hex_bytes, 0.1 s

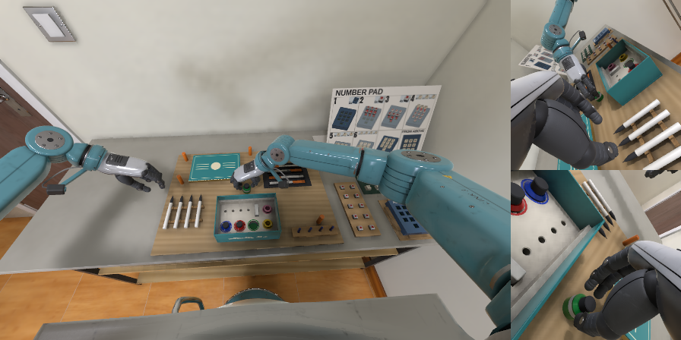R -33 542 362, -1 98 17, -100 0 -6, 30, tips 15 24 124, 24 69 126, 7 69 125. L -298 439 286, 20 98 3, -97 20 -13, 17, tips 15 -25 125, 15 -70 125, 6 -43 74. Base. Camera 1391, 0 78 62, 100 0 0

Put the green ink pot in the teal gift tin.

800800800800800800CF080080D8008007ED8008007F3800800800800800800800D2F800800800800800800800800800800800800
